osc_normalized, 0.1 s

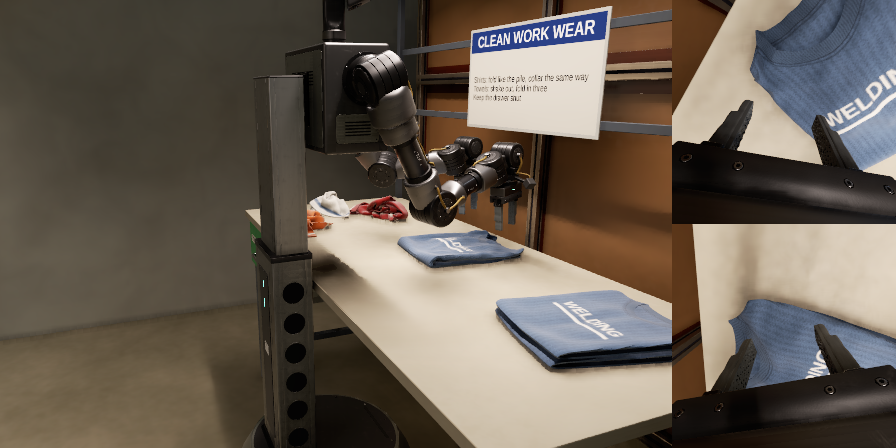R 540 -145 938, 5 0 -100, -90 -43 -5, 69. L 561 84 937, 5 -1 -100, -88 -47 -4, 70. Base. Camera -482 -1445 1340, 33 91 -24, 94 -35 -1

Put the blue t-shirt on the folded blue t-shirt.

[0.007, -0.004, -0.010, -0.003, 0.006, 0.056, -0.26, 0.005, -0.001, -0.008, 0.000, -0.001, 0.028, -0.28, 0.000, 0.000, 0.000]
